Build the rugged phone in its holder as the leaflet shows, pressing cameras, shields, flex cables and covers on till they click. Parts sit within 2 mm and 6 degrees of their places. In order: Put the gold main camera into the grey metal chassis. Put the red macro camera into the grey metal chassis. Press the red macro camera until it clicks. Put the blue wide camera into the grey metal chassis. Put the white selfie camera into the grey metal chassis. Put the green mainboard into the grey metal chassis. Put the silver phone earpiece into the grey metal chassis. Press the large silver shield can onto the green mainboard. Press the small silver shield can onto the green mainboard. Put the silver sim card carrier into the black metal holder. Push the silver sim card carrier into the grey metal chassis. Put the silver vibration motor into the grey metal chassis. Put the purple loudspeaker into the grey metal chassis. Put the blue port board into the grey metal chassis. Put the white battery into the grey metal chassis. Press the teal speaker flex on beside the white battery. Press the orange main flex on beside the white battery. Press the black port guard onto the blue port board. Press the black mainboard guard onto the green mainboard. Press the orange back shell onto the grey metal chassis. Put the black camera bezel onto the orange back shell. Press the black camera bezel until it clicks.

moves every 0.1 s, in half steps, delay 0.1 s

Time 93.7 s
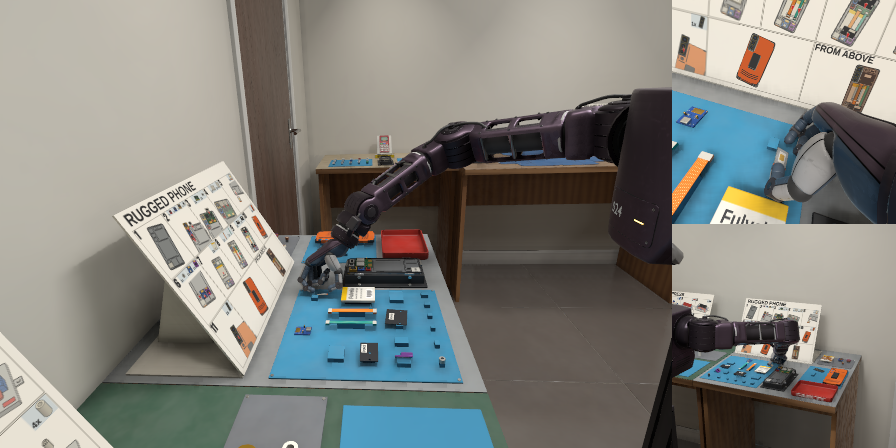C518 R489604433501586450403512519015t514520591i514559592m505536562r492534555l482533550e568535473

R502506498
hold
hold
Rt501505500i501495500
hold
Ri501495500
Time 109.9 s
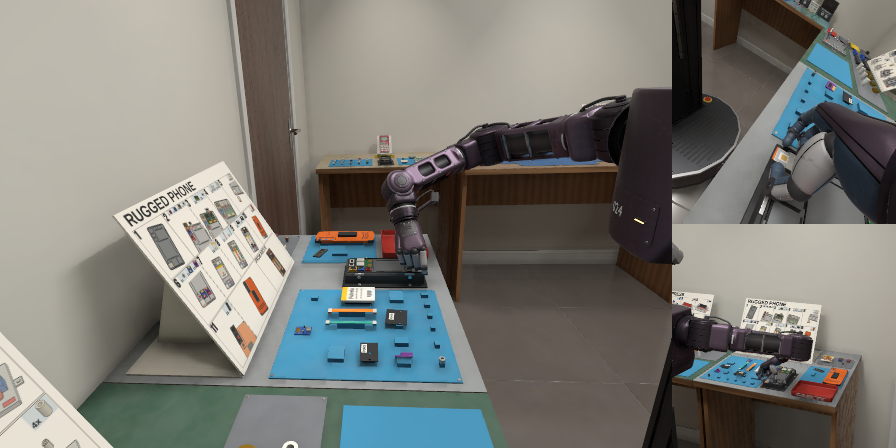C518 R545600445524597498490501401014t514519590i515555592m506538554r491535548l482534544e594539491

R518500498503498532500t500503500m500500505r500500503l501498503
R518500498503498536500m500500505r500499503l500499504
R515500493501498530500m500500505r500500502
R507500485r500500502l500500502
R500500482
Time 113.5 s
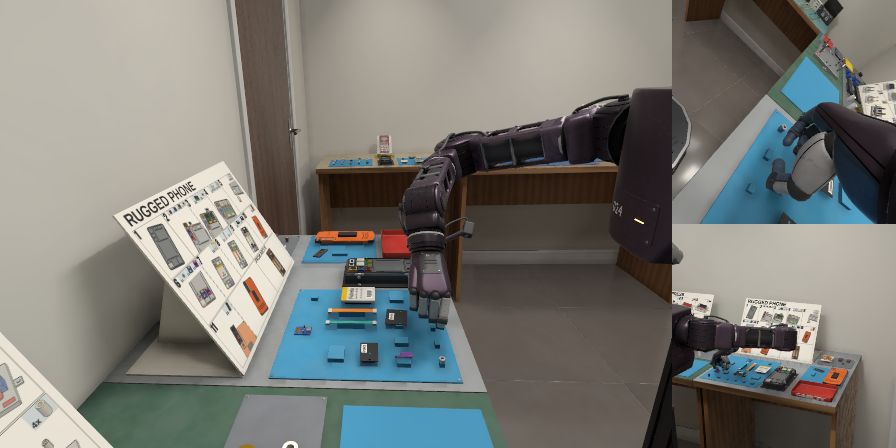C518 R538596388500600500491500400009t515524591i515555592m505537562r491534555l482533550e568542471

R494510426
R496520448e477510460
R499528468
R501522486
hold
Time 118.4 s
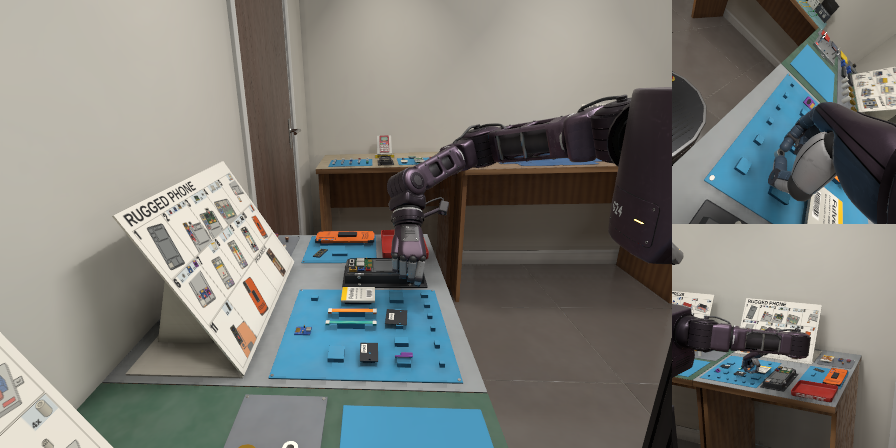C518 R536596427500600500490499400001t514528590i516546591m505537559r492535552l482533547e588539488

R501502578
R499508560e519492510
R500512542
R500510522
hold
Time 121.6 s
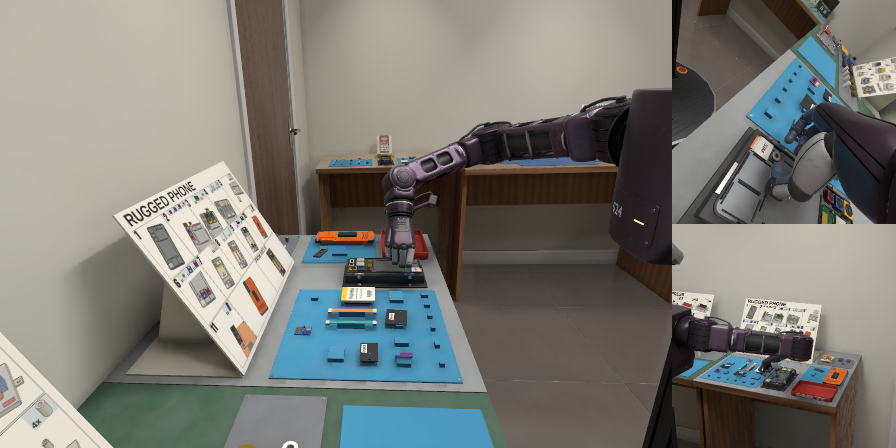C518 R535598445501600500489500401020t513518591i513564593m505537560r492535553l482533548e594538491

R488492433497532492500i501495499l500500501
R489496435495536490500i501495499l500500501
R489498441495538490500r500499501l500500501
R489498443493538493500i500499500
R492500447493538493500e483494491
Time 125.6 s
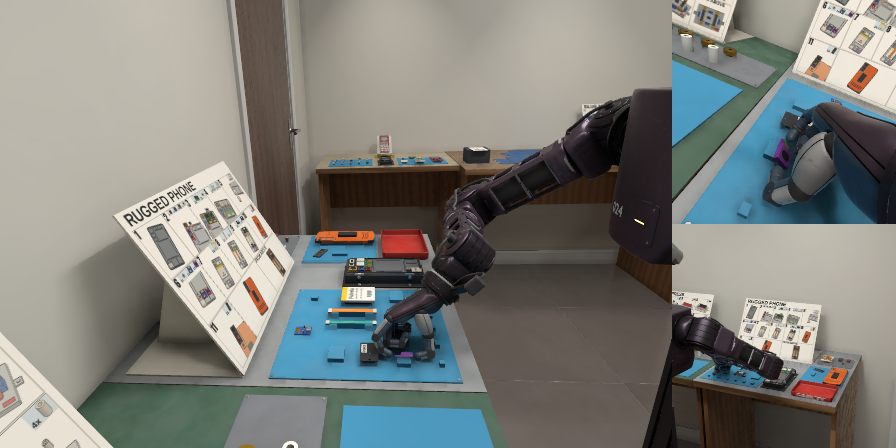C518 R523606379489591461401493512021t514516590i514563591m505537562r492534555l482533550e573569458

Rt500505500i500495500
hold
Ri500495500
Ri500495500
Ri500495500
Rt500498500i500499499
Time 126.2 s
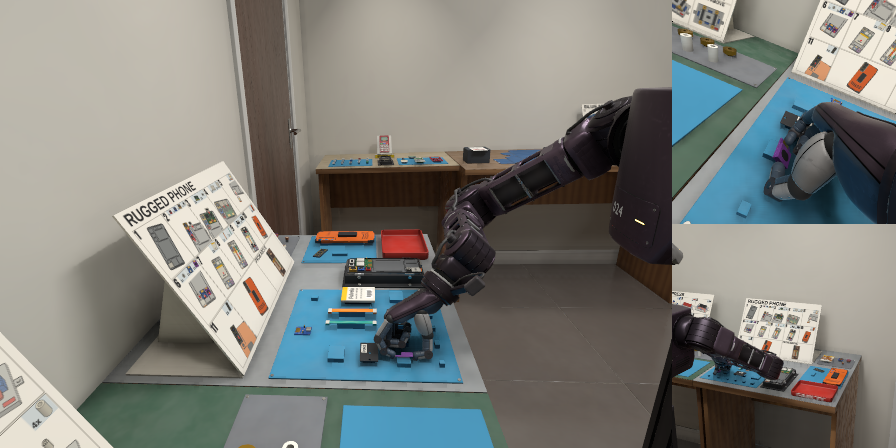C518 R523606379489591461401493512014t514520590i514557592m505537562r492534555l482533550e573569459

Rt500501499i501498498m500500498r500500498l501500499
Rt500501500i500499499m500500497l501500498
Rt500503500i500498500r500500497
Rt500502500m500500498l500500498
Ri501497500m500500498
Rr500501499l500501499
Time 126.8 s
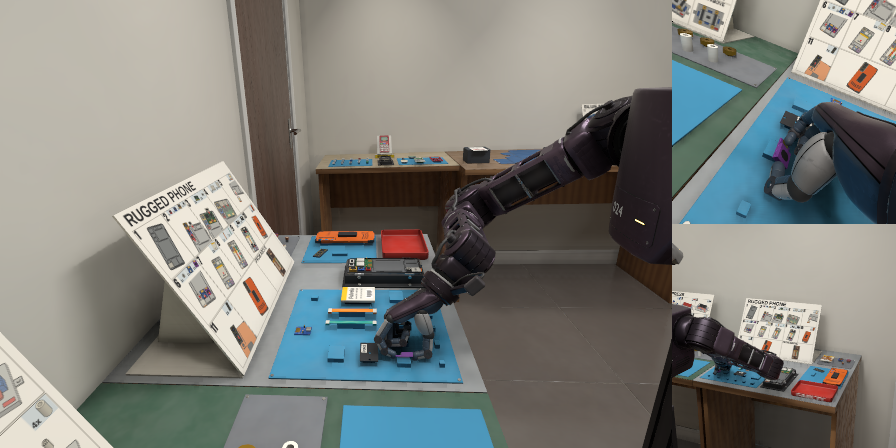C518 R523606379488591461401493512013t514521590i515556592m505537558r492533552l482533547e573569459

Rr500501499
hold
R500496498
R500492496
R500486496506500499500
R499484494514500499500
R501486494524500498500t500502500i500496499e466476477
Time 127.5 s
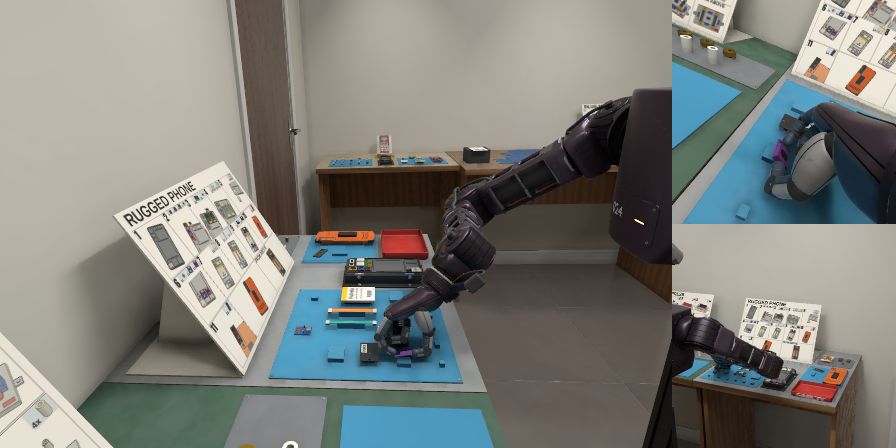C518 R522604379489592463401493512012t514521590i515555592m505537558r492534552l482534546e572568458

R501490490530498497500t500502500e441440469
R503496488534498495500t500502500i500498500e412382459
R499496492536500495500t500504500i500496500m500500505r500499504l500499504e405346444
R498496498538500497500t500504500e420346426
R498496498536500497500i500496500r500500503e445380422
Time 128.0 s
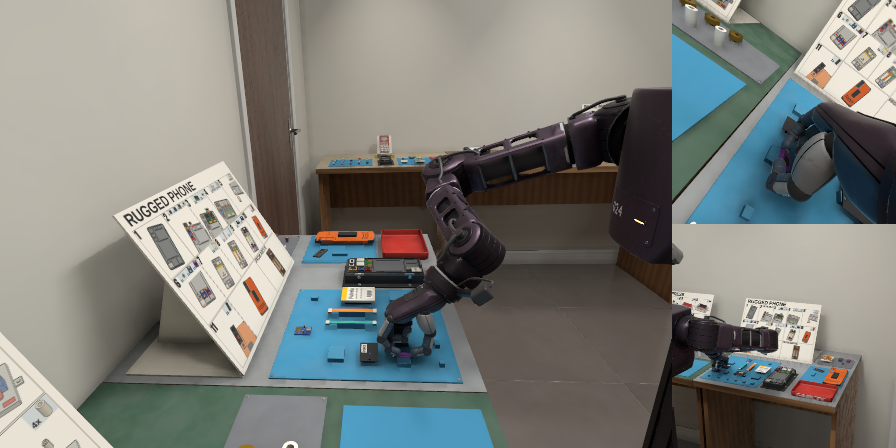C518 R523603378492599487401493510007t514524590i515551592m506537560r492534554l482533548e557549450

Rt500502499i500498499m500500501
R502498498t500503498i500497498m500500497r500500498l500500498
Ri501497498
R502500500500500500500m500500498
Rt500501500i500498500m500500501r500500501l500500501
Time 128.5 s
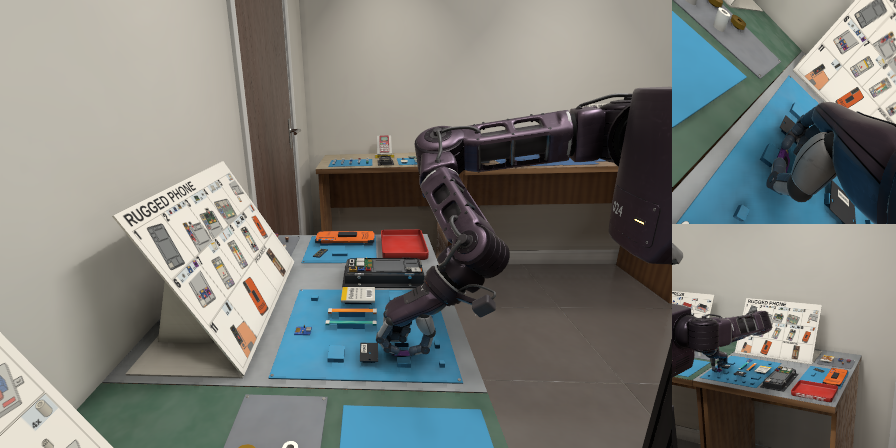C518 R522602379493600499401493509006t514525591i515551592m506537559r492533554l482533548e550534440

Rt500499500i500501500m500500503
Rt499496501i499503500m500500502
Rt499494501i499505500l500500501
Rt500496500i499507500r500500501
hold
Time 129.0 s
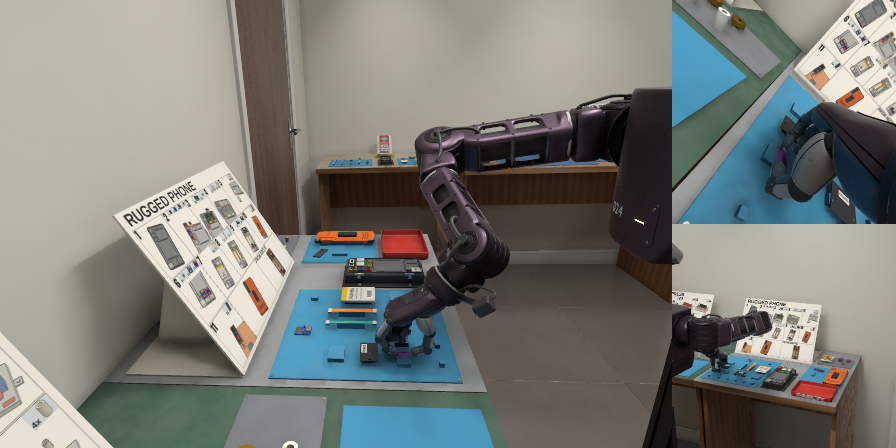C518 R522602379493600499401493509013t514520591i514555592m506537562r492534555l482533550e550535440

Ri500503499m500500501
hold
hold
Rt500501500
Rl501500500
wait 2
R500498502486498499500
R501500506472498500500e514502549
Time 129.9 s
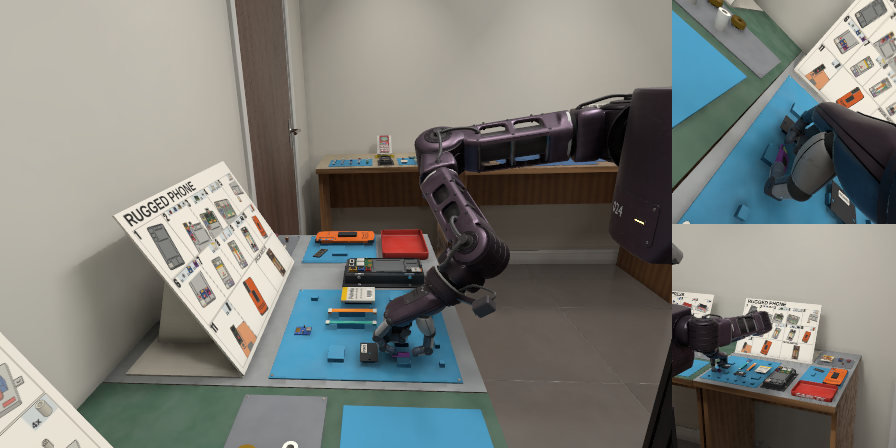C518 R522603379493600499401493509015t514520591i514559591m506537563r492533556l482533550e550535440

R501500510462498499500
R501500510462496499500e525510564
R501502510462496497500e532522566
R501502508462496497500e533524561
R501502508460496497500e537528559
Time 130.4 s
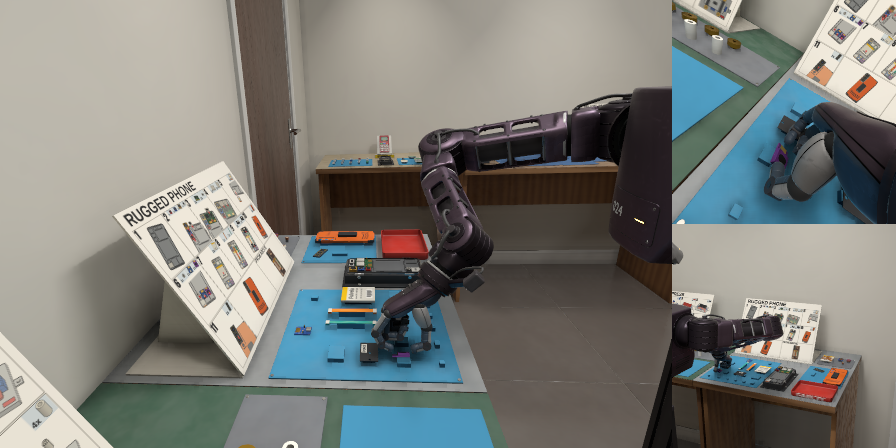C518 R522603380494595469400496508015t514520591i514559591m506537563r492533556l482533550e555537453

R501502508464496499500
R502502506476498500500
hold
hold
hold
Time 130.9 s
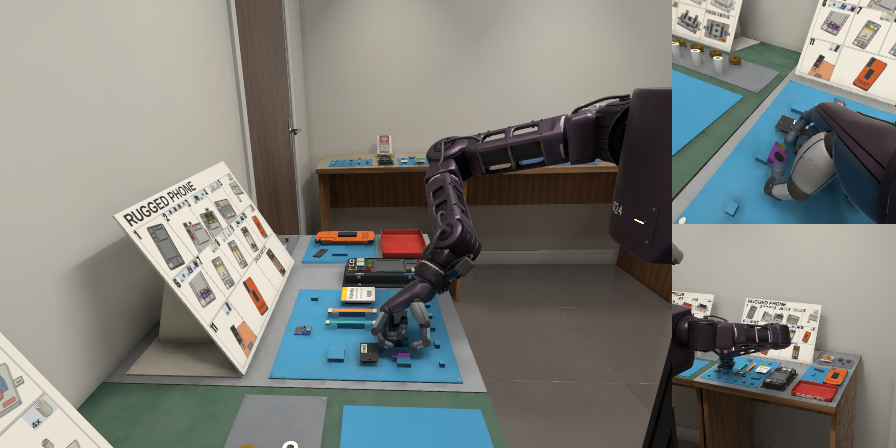C518 R523603381495586450400498506015t514520591i514559591m506537563r492533556l482533550e562542463

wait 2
R502504498500500498500
R502508496500502498500
R502508496
R500506498
hold
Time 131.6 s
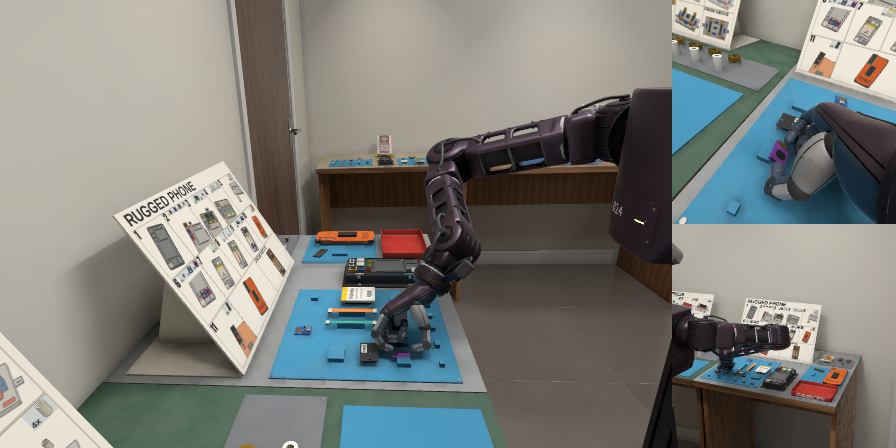C518 R523604381496586450400499507015t514520591i514559591m506537563r492533556l482533550e562543463

hold
hold
Rt500505499i500495500
hold
Rt500504500i500495500
Ri500495500
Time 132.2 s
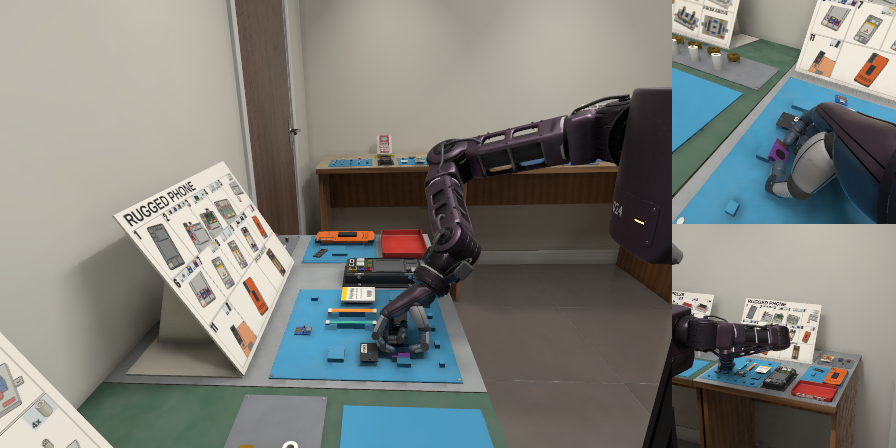C518 R522604381496586450400499507010t514524590i514555591m506537563r492533556l482533550e562544463

Rt500501500i500495500
Rt500497500i501495500
Rt500500499i500499499m500500499
Rt500502499i500499499m500500497r500500498l500500498
Rt500504499i500498499
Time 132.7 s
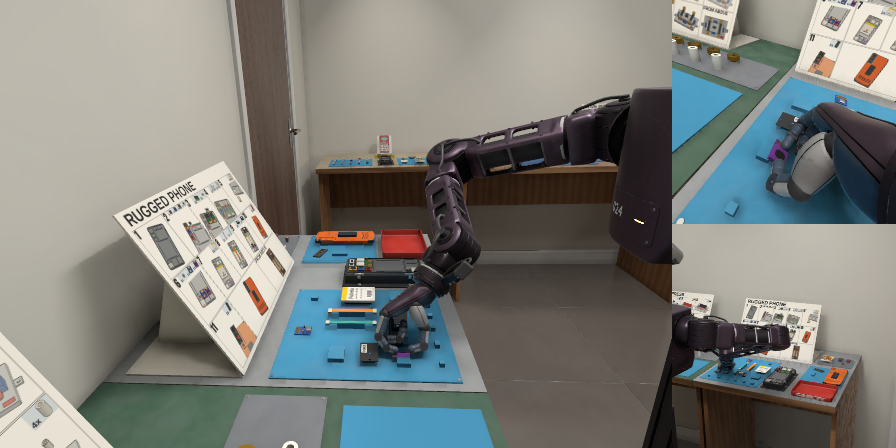C518 R522604381496586450400499507008t514523590i515550592m506537562r492533556l482533550e562544463

R502500498t501504499m500500497r500500497l500500498
Rm500500497l500500498
Rr500500498
Rt500503499m500500498r500501498l500501498
hold
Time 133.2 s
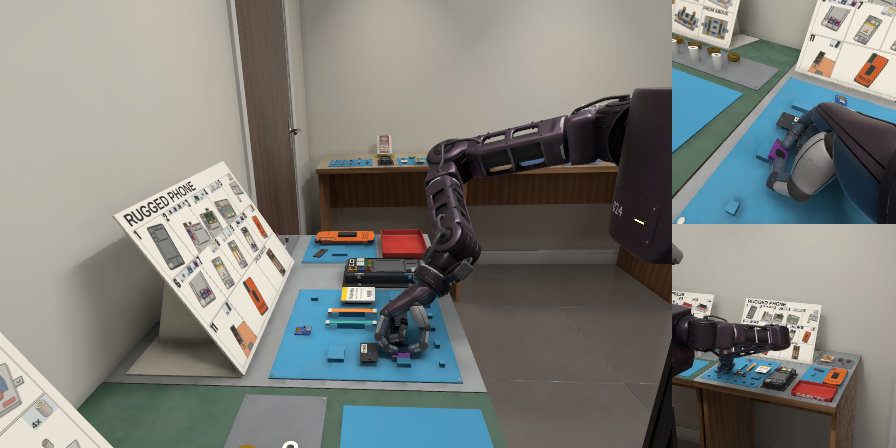C518 R523604381496586450400499507007t514525591i515551592m506537557r492534552l482533547e562544463

R502496498
R502490498
R500478498502500500500
R500466504
R506458520506500499500
R511456541508500499500e513450533
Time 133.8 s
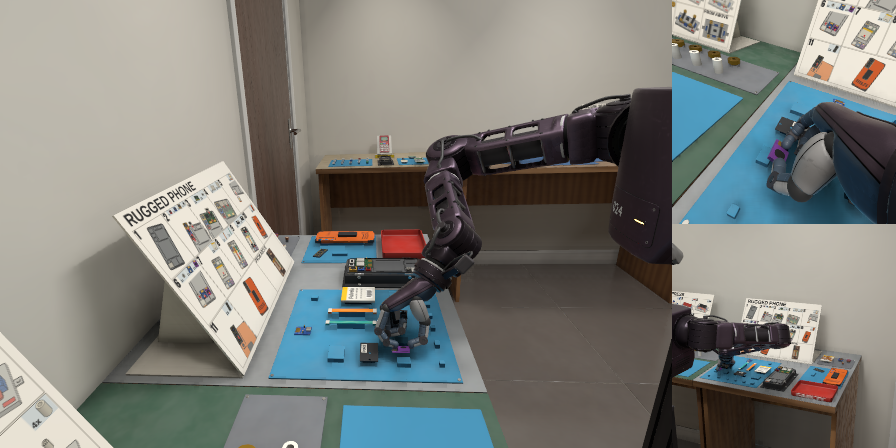C518 R523601381496587451400499507006t514525591i515551592m506537557r492534551l482534546e562541464

R518468567512500499500e526446548
R521482589516500499500e541450561
R524494600520500498500e549458560
R525496606522502498500
R527498606524502498500
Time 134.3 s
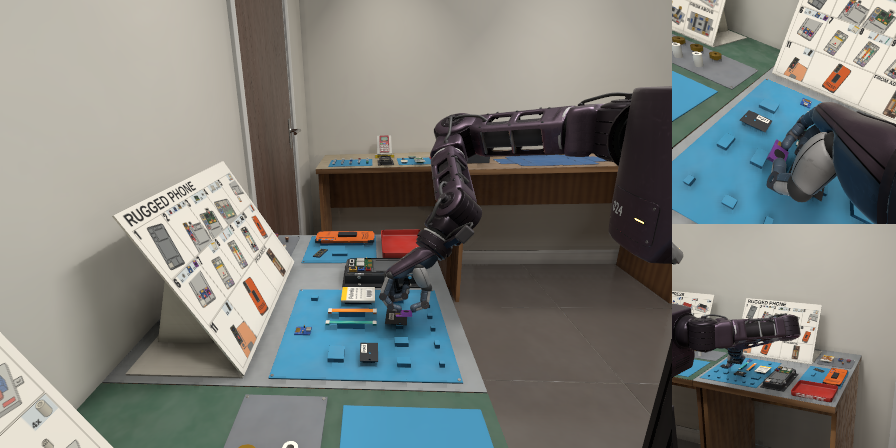C518 R527594398496591460400499508006t514525591i515551592m506537557r492534551l482534546e569530475

R527498608526502496500
R525500606526500496500
R525500606526500498500
R525500606526500498500e582496547
R527498606524502498500e588506543
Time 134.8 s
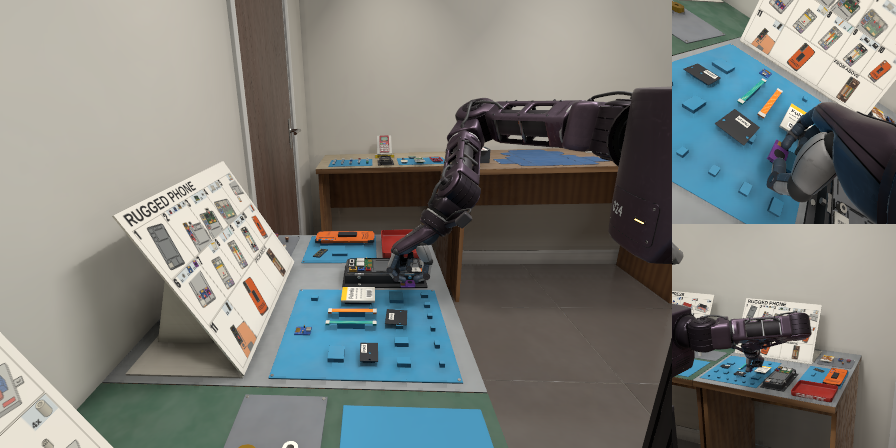C518 R533595425498598479400500508006t514525591i515551592m506537557r492534551l482534546e585524488

R525498602522502496500e589506537
R522498596520502498500e583506529
R519502585516500499500e576508522
R518504573512500499500
R515510557508500499500t501504499i501496499
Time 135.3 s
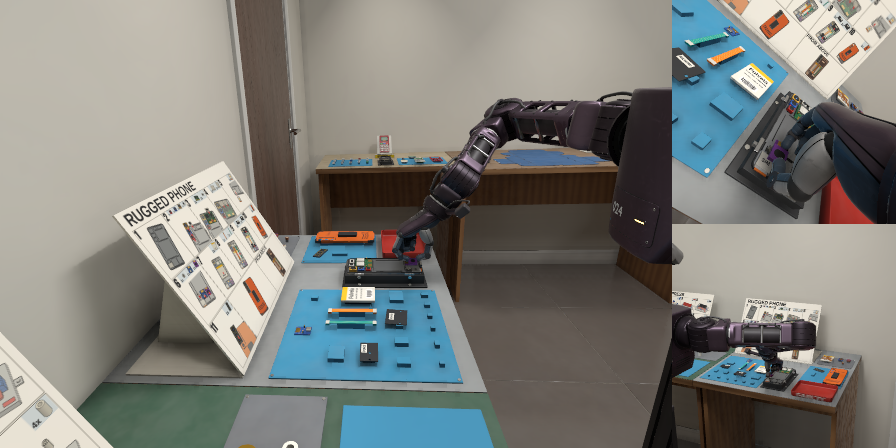C518 R539595450499600495400500509006t514525591i515551592m506537557r492534551l482534546e606525496

R509514539506502499500
R504512522
hold
R500502500502500500500
hold
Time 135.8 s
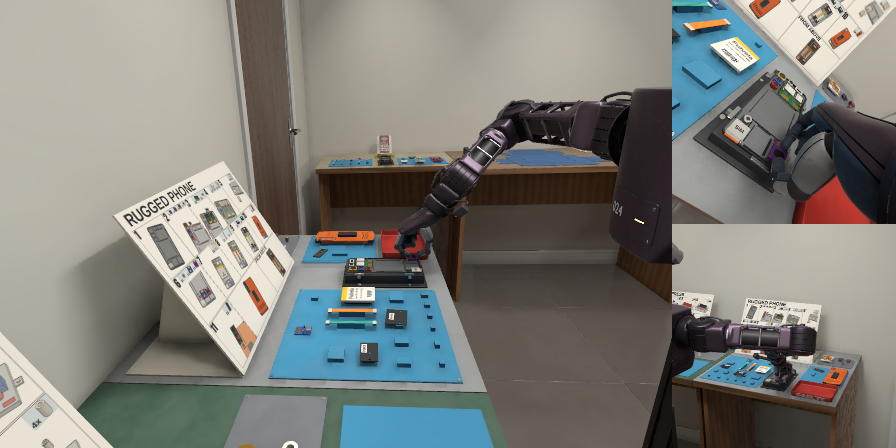C518 R541597460500600500401500510006t515525591i515550593m506537557r492534551l482534546e613526497

hold
hold
R500498498490498501500
R500500498482498502500
R498500500476498502500
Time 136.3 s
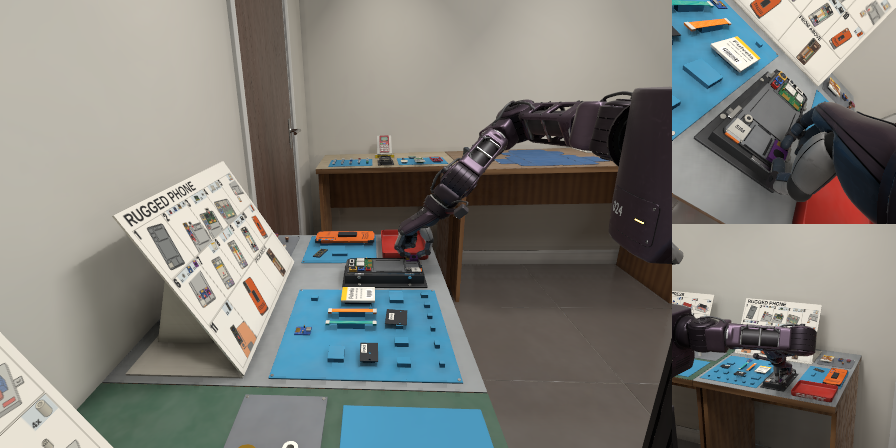C518 R541597459500600499400500510006t515525591i515551593m506537557r492534551l482534546e613526497

R498502500476498502500
R498502500482498502500
R500504498
R500504498
R500504498
